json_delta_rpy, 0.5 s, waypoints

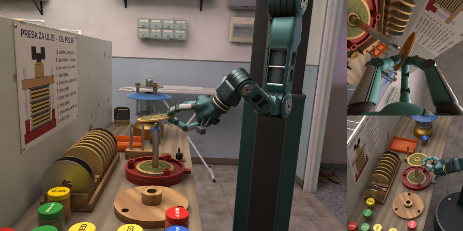R 268 -328 191, -15 -97 -21, -4 -21 98, 4, tips 0 -16 153, 6 4 150, -6 4 149. Base. Camera 1172 -85 374, -95 -25 -20, -26 96 4

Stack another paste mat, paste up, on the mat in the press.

{"arm": {"position": {"x": 1.5, "y": -2.0, "z": -91.4}, "rotation": {"roll": 4.2, "pitch": -0.5, "yaw": -0.2}, "grip": 0.00, "thumb": {"thumb_x": 0.0, "thumb_y": 16.2, "thumb_z": -8.1}, "index": {"index_x": -12.7, "index_y": -7.9, "index_z": -8.9}, "middle": {"middle_x": 12.7, "middle_y": -6.9, "middle_z": -8.8}}}
